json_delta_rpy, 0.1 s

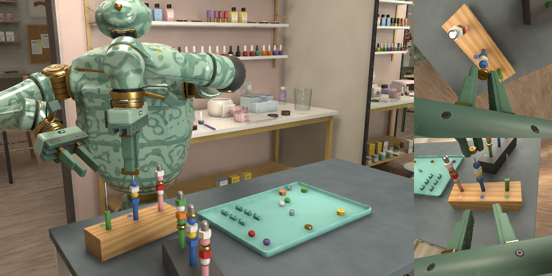R 554 25 141, 39 77 -50, 89 -45 1, 30. L 614 144 172, -1 0 -100, 100 -5 -1, 16. Base. Camera 1378 374 410, -97 -9 -23, -9 100 -1

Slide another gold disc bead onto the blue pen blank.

{"left": {"position": {"x": -0.6, "y": -0.1, "z": -3.3}, "grip": 0.00}}
